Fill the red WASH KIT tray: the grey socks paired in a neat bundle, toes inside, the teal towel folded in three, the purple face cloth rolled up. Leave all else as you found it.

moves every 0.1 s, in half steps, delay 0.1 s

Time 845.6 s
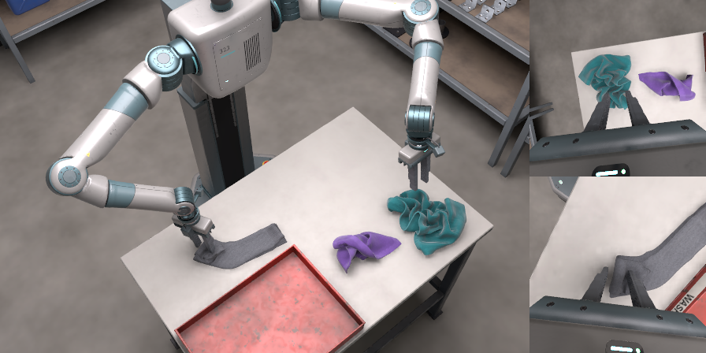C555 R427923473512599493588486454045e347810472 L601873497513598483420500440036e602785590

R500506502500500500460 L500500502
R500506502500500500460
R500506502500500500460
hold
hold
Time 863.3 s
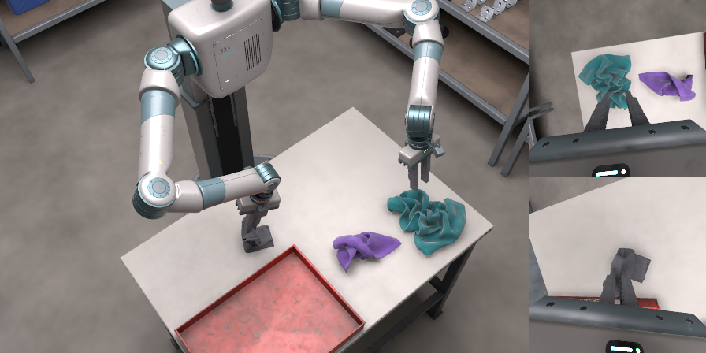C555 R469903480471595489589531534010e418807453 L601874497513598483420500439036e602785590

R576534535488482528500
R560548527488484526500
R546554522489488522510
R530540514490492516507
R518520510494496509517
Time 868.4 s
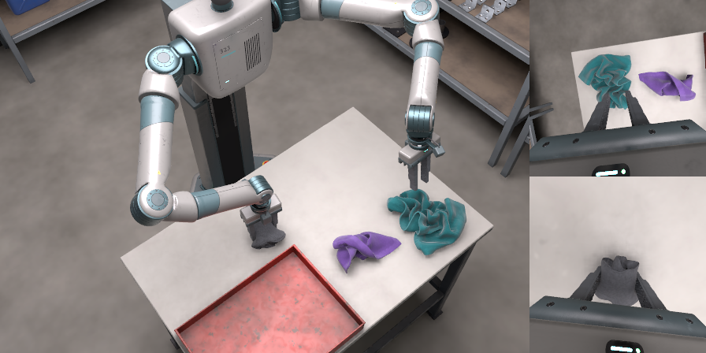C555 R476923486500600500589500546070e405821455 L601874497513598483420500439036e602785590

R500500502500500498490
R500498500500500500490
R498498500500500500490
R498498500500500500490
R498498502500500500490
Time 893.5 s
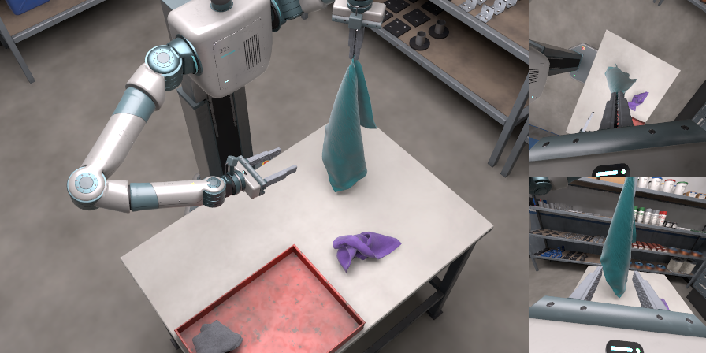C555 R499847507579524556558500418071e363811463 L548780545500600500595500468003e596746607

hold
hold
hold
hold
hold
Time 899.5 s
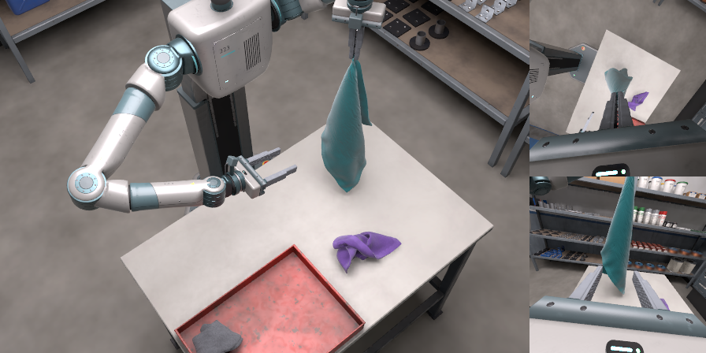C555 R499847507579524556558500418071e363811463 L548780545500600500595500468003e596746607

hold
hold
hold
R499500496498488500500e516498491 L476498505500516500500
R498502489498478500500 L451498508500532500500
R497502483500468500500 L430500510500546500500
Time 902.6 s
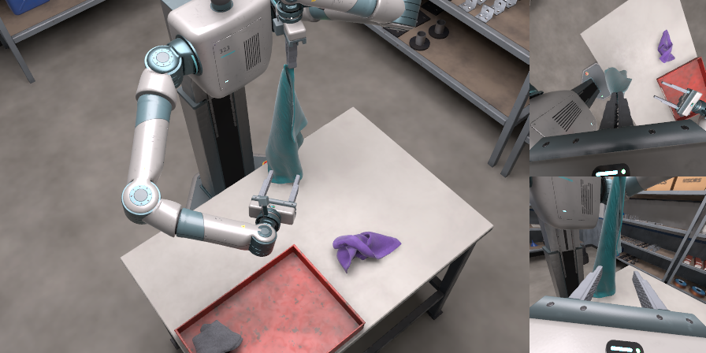C555 R497852495525524594597500475071e400815454 L504790549500600500526500404003e579757566

L503500505
hold
hold
hold
hold
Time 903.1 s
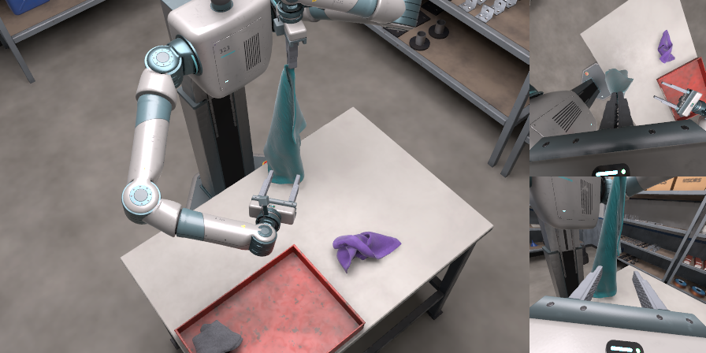C555 R497852495525524594597500475071e400815454 L505790549500600500527500404003e579758566

hold
hold
hold
hold
hold
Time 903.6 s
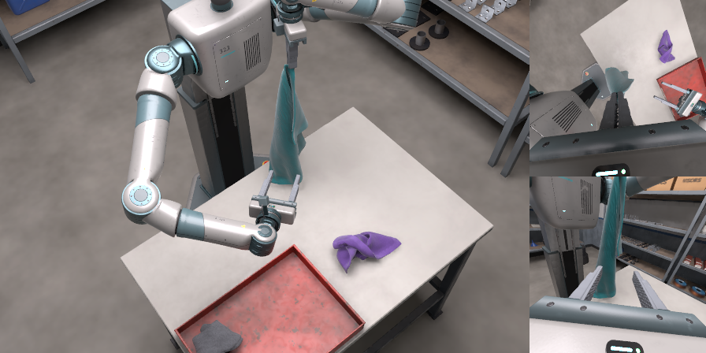C555 R497852495525524594597500475071e400815454 L505790549500600500527500404003e579758566

hold
hold
hold
hold
hold
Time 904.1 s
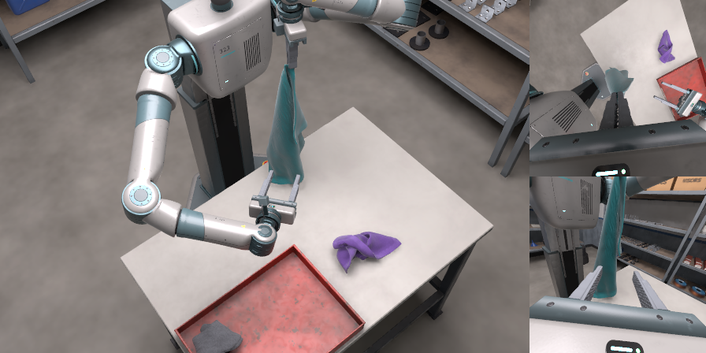C555 R497852495525524594597500475071e400815454 L505790549500600500527500404003e579758566

hold
hold
hold
hold
hold
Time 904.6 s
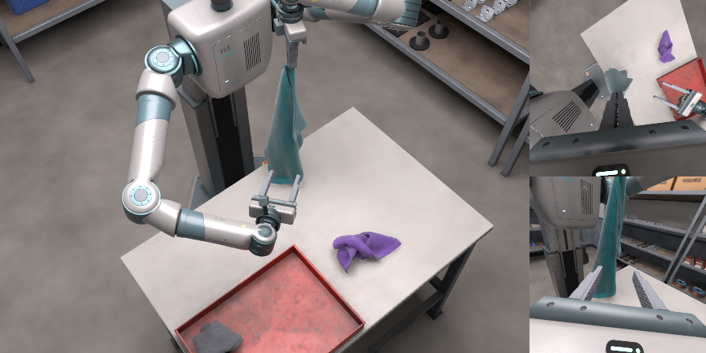C555 R497852495525524594597500475071e400815454 L505790549500600500527500404003e579758566

hold
hold
hold
hold
hold
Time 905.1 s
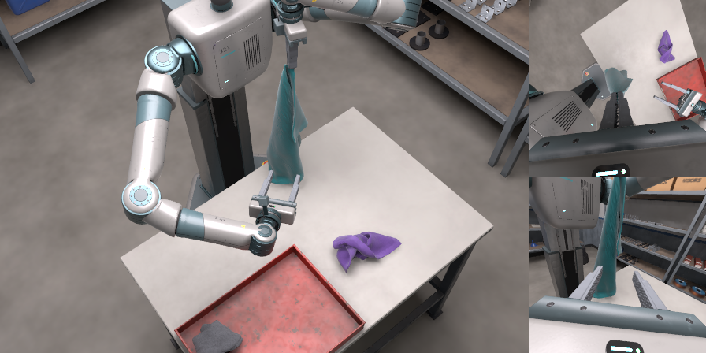C555 R497852495525524594597500475071e400815454 L505790549500600500527500404003e579758566

hold
hold
hold
hold
hold
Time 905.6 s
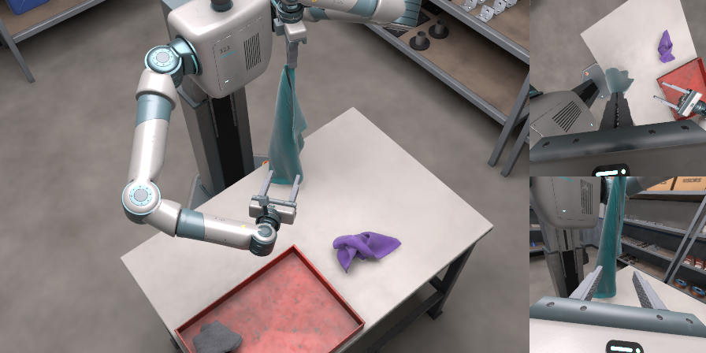C555 R497852495525524594597500475071e400815454 L505790549500600500527500404003e579758566

hold
hold
hold
R513498534498492500492
R527498563498484500486e554500497
R539498588500478500500
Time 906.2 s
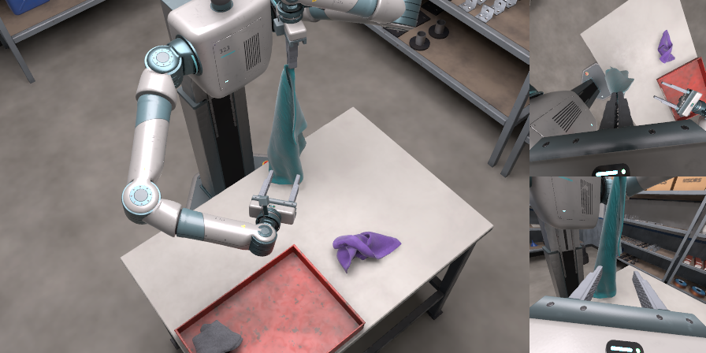C555 R497852497523524594597500476057e403816454 L505790549500600500527500404003e579758566

R543498597500476502500
R537500596500480502500
R531500593500484500500
R520502586500490500500e546508504
R515502583500494500495
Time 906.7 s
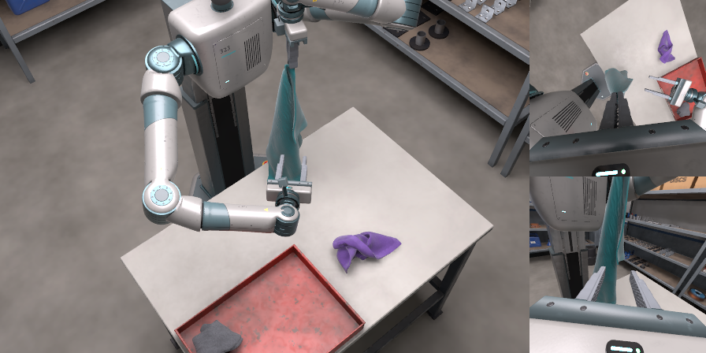C555 R505852515510524597599500490057e416817454 L505790549500600500527500404003e579758566

R508502577
R505502575500498500488
R498502567
R495500560
R495498544
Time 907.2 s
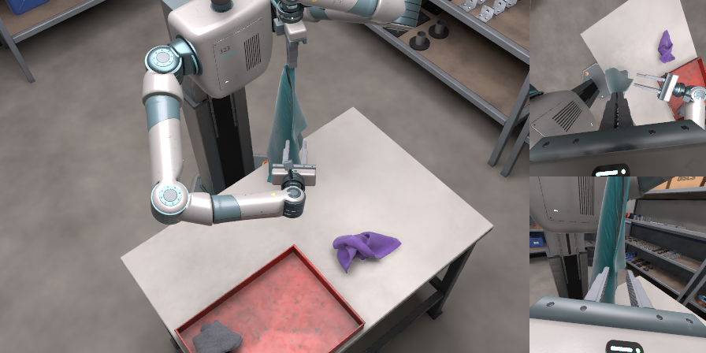C555 R506853529507524597600500492040e418819455 L505790549500600500526500404003e579758566

R496498528
hold
hold
hold
R499498504500500500460
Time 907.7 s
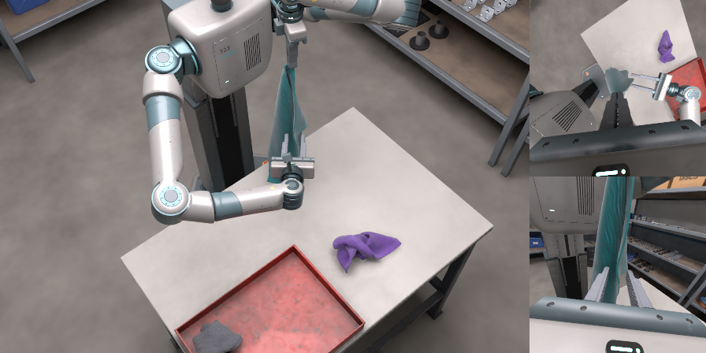C555 R505853533507524597600500492040e418819455 L505790549500600500527500404003e579758566

hold
hold
hold
hold
hold
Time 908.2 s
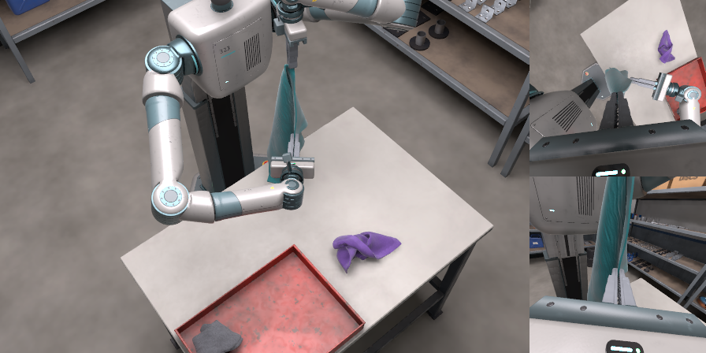C555 R505853533507524597600500492003e418819455 L505790549500600500527500404003e579758566

hold
hold
R498500502
hold
hold
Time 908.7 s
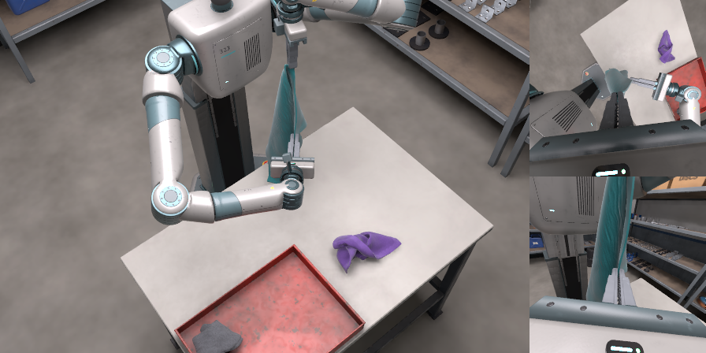C555 R505853533507524597600500492003e418819455 L505790549500600500527500404003e579758566

hold
hold
hold
hold
hold
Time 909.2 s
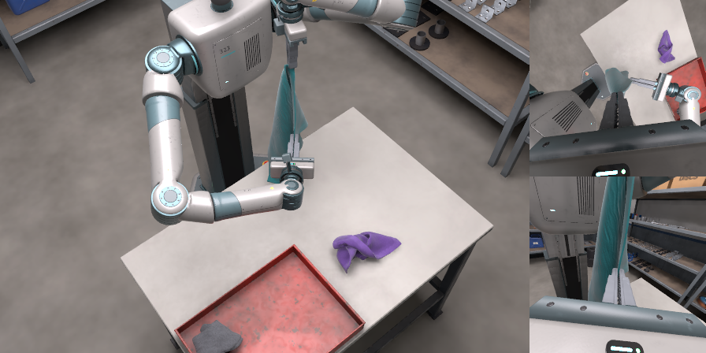C555 R505853533507524597600500492003e418819455 L505790549500600500527500404003e579758566

hold
hold
hold
hold
hold
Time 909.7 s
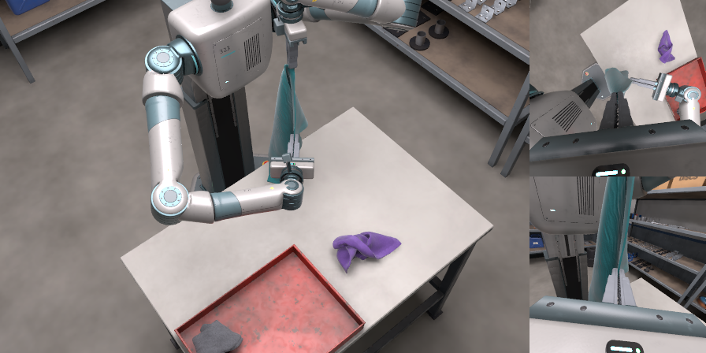C555 R505853533507524597600500492003e418819455 L505790549500600500527500404003e579758566

hold
hold
hold
hold
hold
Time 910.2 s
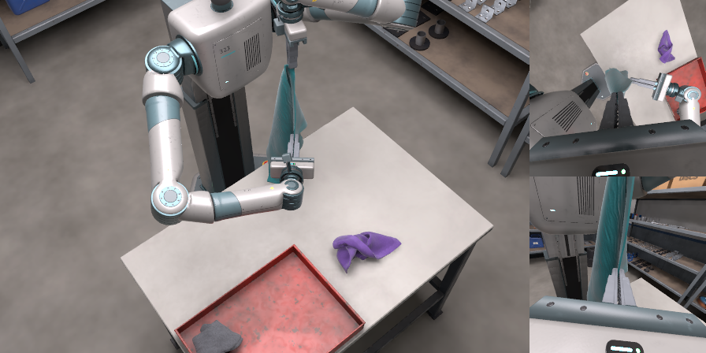C555 R505853533507524597600500492003e418819455 L505790549500600500527500404003e579758566

hold
hold
hold
hold
hold
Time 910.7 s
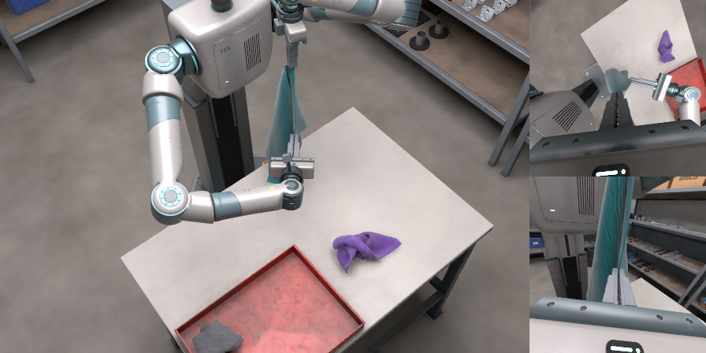C555 R505853533507524597600500492003e418819455 L505790549500600500527500404003e579758566

hold
hold
hold
hold
hold
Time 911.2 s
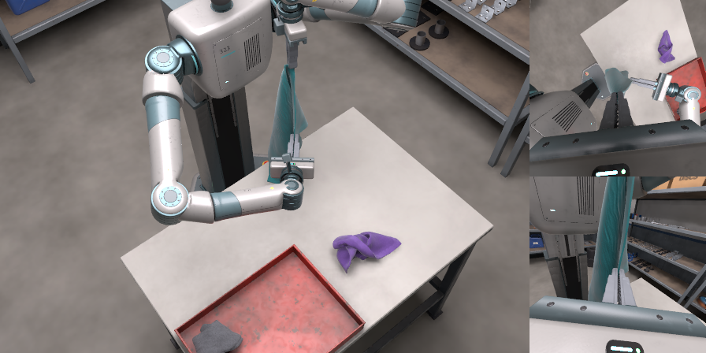C555 R505853533507524597600500492003e418819455 L505790549500600500527500404003e579758566

hold
hold
hold
R500498502498500500524
R498496498498500500540
R498494489500500500539
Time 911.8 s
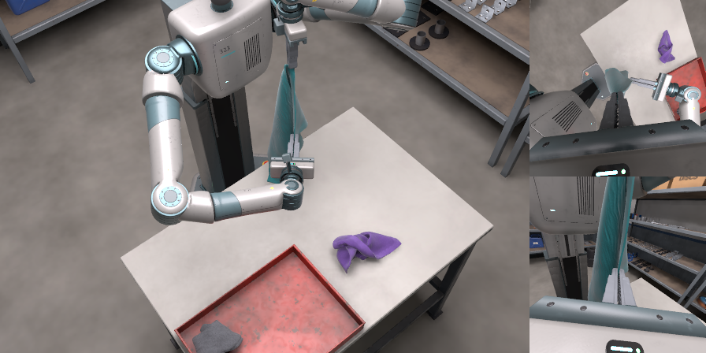C555 R505853533507524597600500492030e418819455 L505790549500600500527500404003e579758566

R498492479500500500515
R496488460e495486497
R494484441500502500500 L500496502
R492480425500504500500 L499486504
R488480414500508500500 L499472504
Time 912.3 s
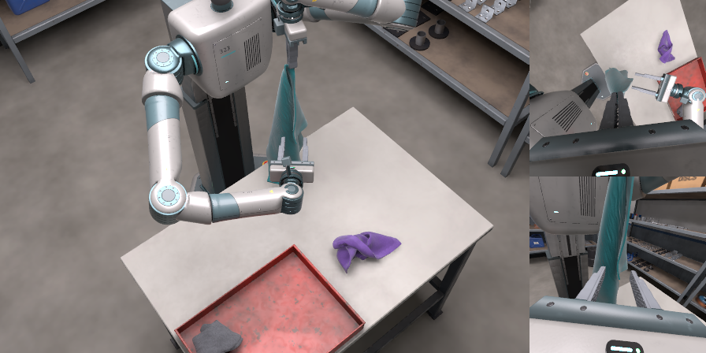C555 R505851526508524597600500492058e416817454 L505790549500600500527500404003e579758566

R483486415500518500500 L499462504500498500500
R478492420500528500503 L500458502
R473500427500538500500e402492502 L501458504500494500500
R469504432500544500500 L501460504500490500500
R474506441498550500500 L503470503498484500500
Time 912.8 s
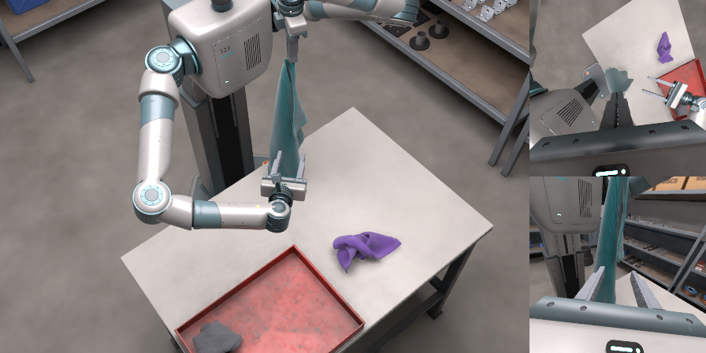C555 R501850510523524594597500476061e400815454 L505783549500600500529500404003e578753567

R479508455500552500500 L505482503498480500500
R488508471500552500500 L509492504500472500500
R498508489500552500500 L511496504500466500500
R510508512500550500500 L516498503500456500500
R520506531500550500500 L518498504500448500500e517480536
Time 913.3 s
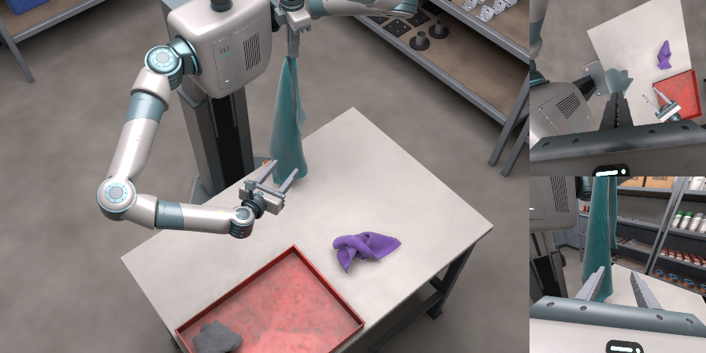C555 R498852502554524581583500445061e378815458 L506780549500600500544500410003e579750571

R525508544500550500500 L520498502498440500500e519476545
R526506549500550500500 L520498502498432500500e518458561
R521502537500536500500 L524498503498422500500e517448575
R511498523500522500500 L526498502498412500500e516448577
L530498502498404502500e515456575
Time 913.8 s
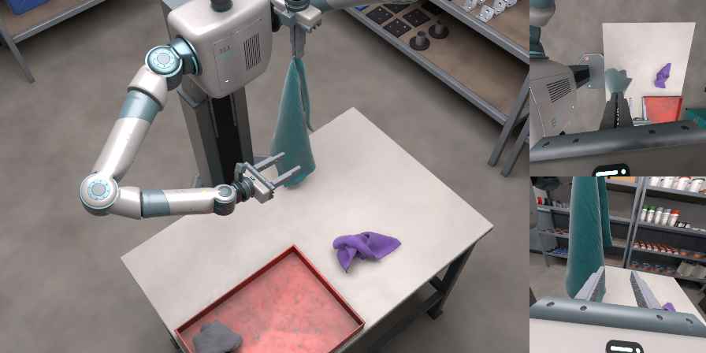C555 R502853509576524561563500422061e369815461 L510781549501600500578500438003e582741583

L533498501498396502500e512462570
L535498501500388502500e508464567
L536498502500380500500e504464566
L538498502500372500500e502462568
L540498502498366500500e498462569
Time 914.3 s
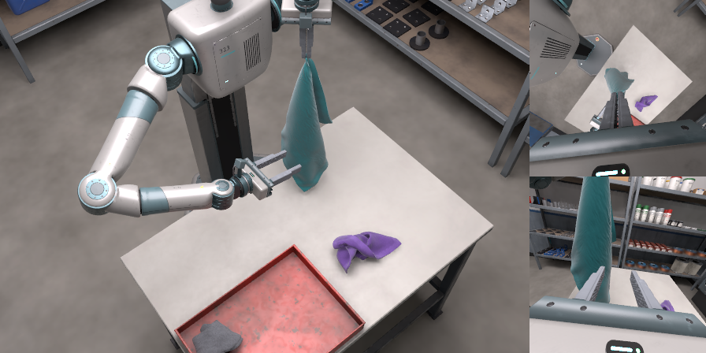C555 R503853510577524559561500420061e369815461 L516781548500600500600500506003e584734596

L541498501498360500500e496460569
L543498501498358500500e492460568
L543496501498356500500e488462565
L543496501498354500500e490472555
L545496501498352500500e489474551
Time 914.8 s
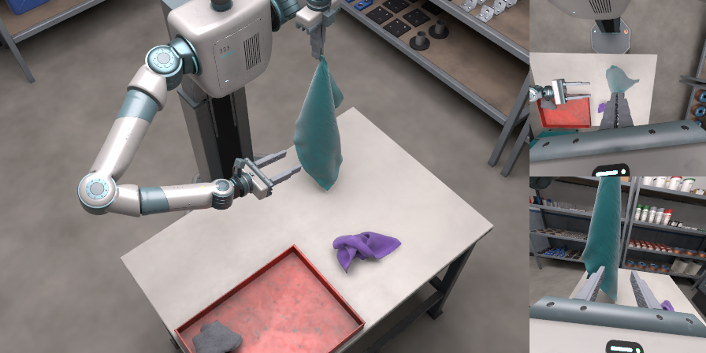C555 R503853510577524559561500420061e369815461 L525781548500600500554500584003e582726610

R500498502 L545498501500350500500e486470548
L545498501500350500500e479466549
L543498501500352500500e474464548
L543498501498354500500e470464545
L543498501498358500500e469464540
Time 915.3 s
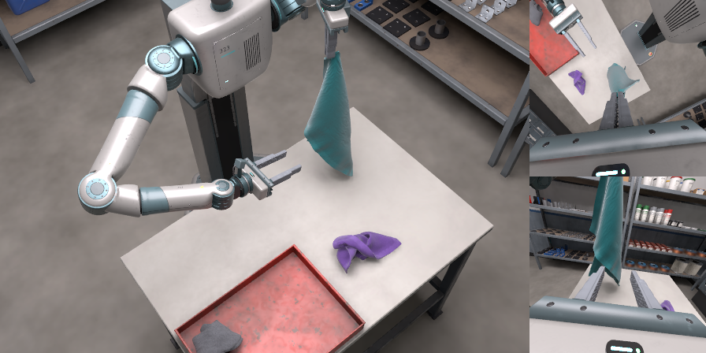C555 R503853510577524559561500421061e369815461 L533781547500600500458500591003e578720620

L541498501500362500500e477474532
L541498501500368500500e494492517
L539498500500374500500e504504509
L537498500500380500500e512512503
L533498501500388500500e507506504
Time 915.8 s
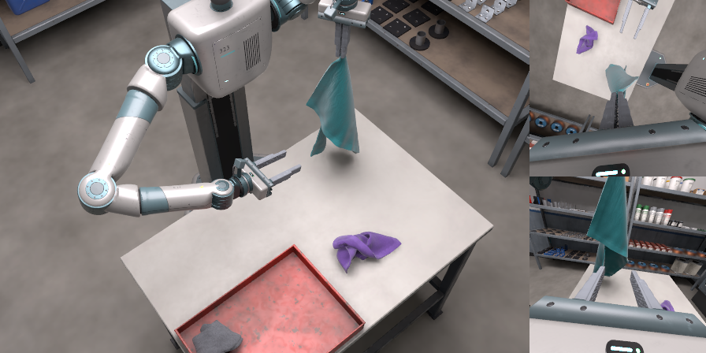C555 R503853510577524559561500420061e369815461 L541780547500600500403500523003e576718625

L530498502500398498500e510510500
L526498503500406498500e505504503
L524498503500414500500e508508500
L522498503500424500500e511510498
L520498502500434500500e508508500
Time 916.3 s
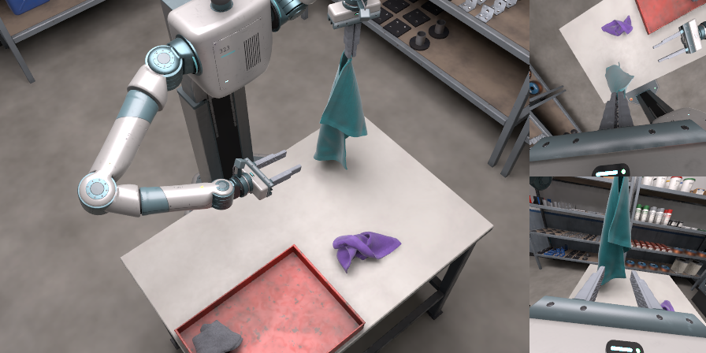C555 R503853510577524559561500421061e369815461 L547780547500600500409500458003e578719626

L516498501500442500500e502502500
L514500501500450500500e495496503
L510506502498460500500e500500502
L507514504498466500500e509508498
L507522504500474500500e516516493
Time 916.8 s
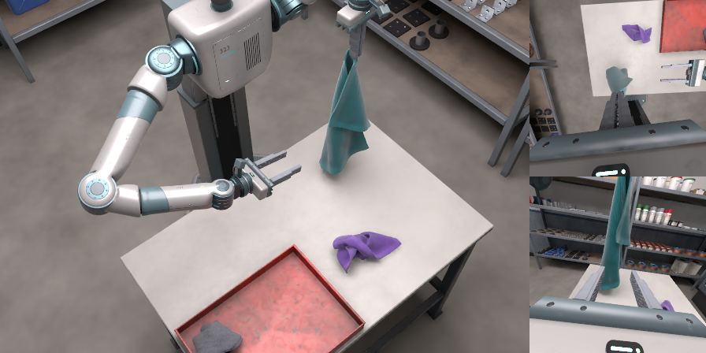C555 R503853510577524559561500421061e369815461 L550781546500600500429500429003e578719627

L505528503500480500500e521520490
L505530503500486500500
L503528503500490500500
L501528504
L499526504
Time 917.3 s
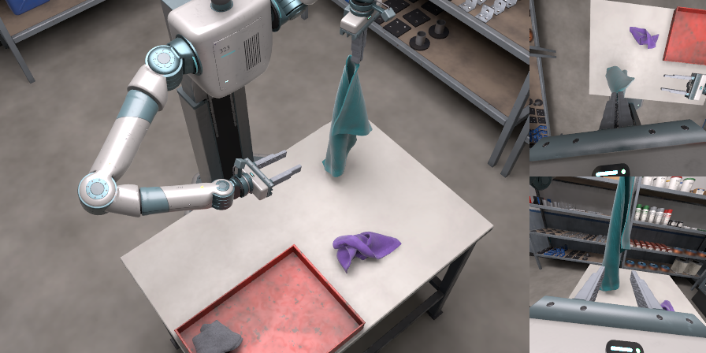C555 R503853510577524559561500420061e369815461 L551787546500600500438500421003e581722626

L497520503
L500512502
hold
hold
hold
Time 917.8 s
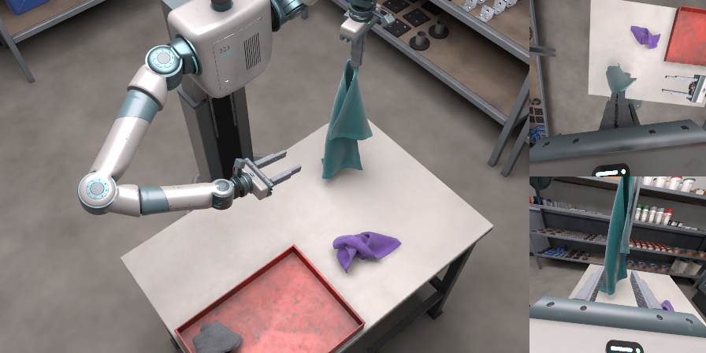C555 R503853510577524559561500421061e369815461 L551790546500600500439500421003e582723626

hold
hold
hold
hold
hold
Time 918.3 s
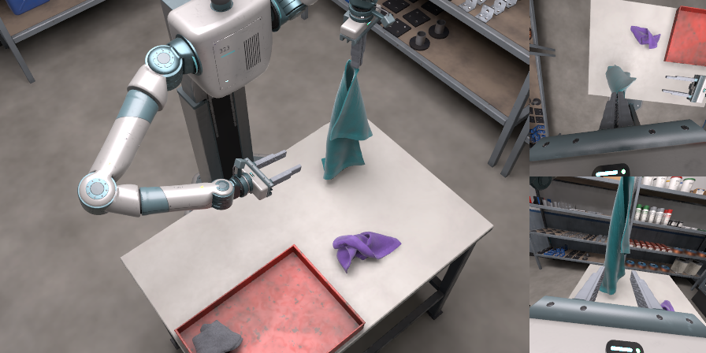C555 R503853510577524559561500421061e369815461 L551790546500600500439500421003e582723626

hold
hold
hold
hold
hold
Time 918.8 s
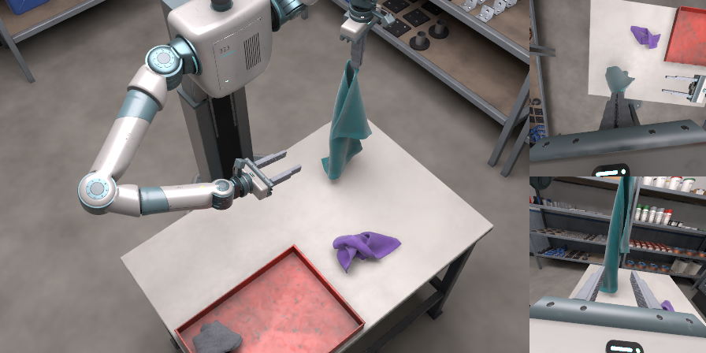C555 R503853510577524559561500421061e369815461 L551790546500600500439500421003e582723626

hold
hold
hold
hold
hold
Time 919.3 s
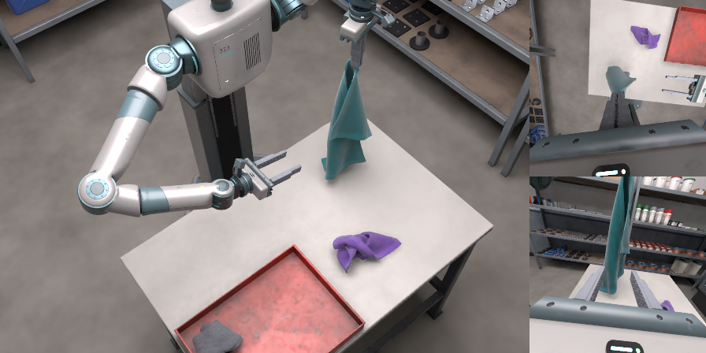C555 R503853510577524559561500421061e369815461 L551790546500600500439500421003e582723626

hold
hold
hold
hold
hold
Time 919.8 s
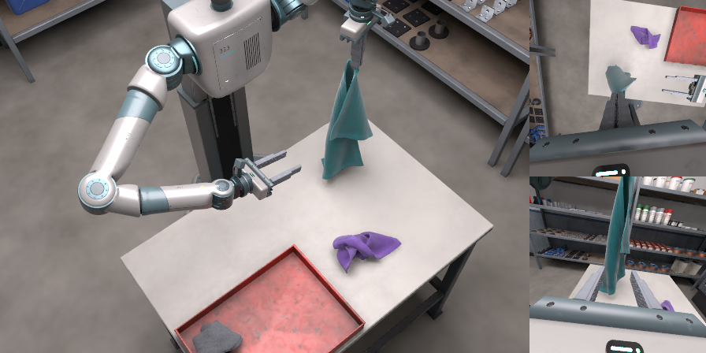C555 R503853510577524559561500421061e369815461 L551790546500600500439500421003e582723626

hold
hold
hold
hold
hold
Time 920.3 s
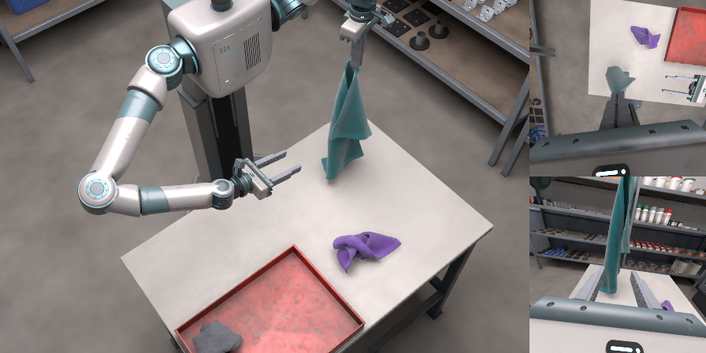C555 R503853510577524559561500421061e369815461 L551790546500600500439500421003e582723626

hold
hold
hold
hold
hold
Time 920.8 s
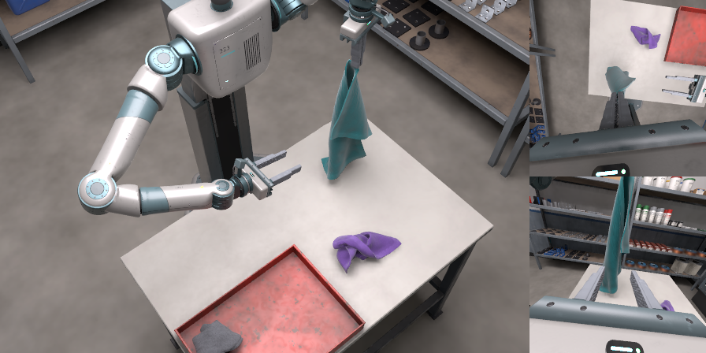C555 R503853510577524559561500421061e369815461 L551790546500600500439500421003e582723626

hold
hold
hold
hold
hold
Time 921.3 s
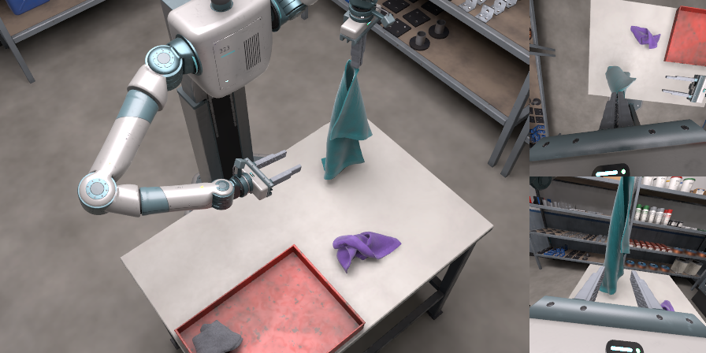C555 R503853510577524559561500421061e369815461 L551790546500600500439500421003e582723626

hold
hold
R531496519500496500497
R562494536500492500496e580504472
R588492549500488500500e616502463
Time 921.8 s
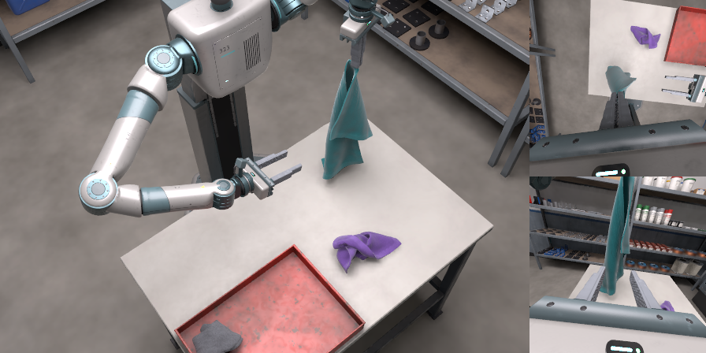C555 R506853512576524560562500422057e373815460 L550790546500600500439500421003e582723626

R597494553500486500500
R596494557498488500500
R590496558498490500500
R580496558
R569498558500496500497
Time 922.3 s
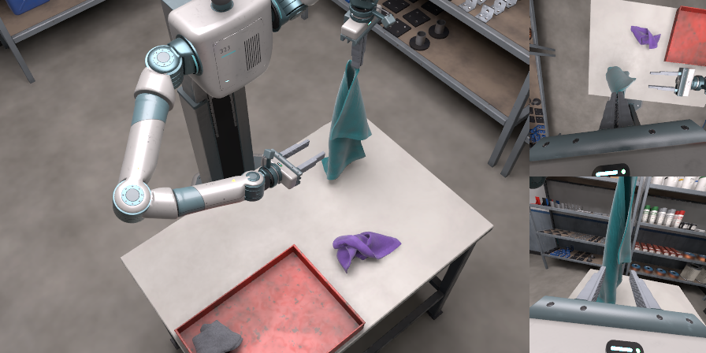C555 R524852522571524566568500427057e397816454 L551790546500600500439500421003e582723626

R564500556
R558502555500500500486
R550502554
R541500548
R527500536
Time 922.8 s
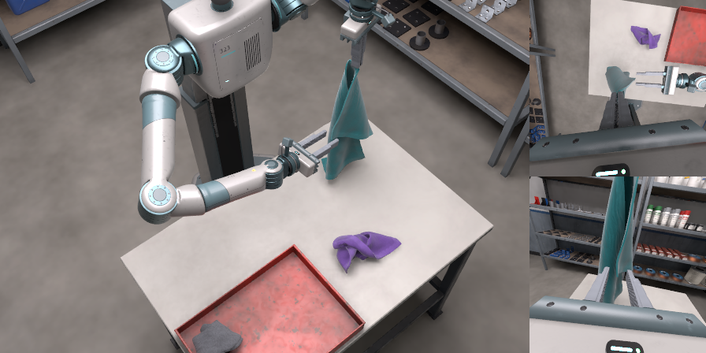C555 R536852532571524567569500427040e413816454 L551790546500600500439500421003e582723626

R515498524
hold
hold
hold
R500498502500500500460
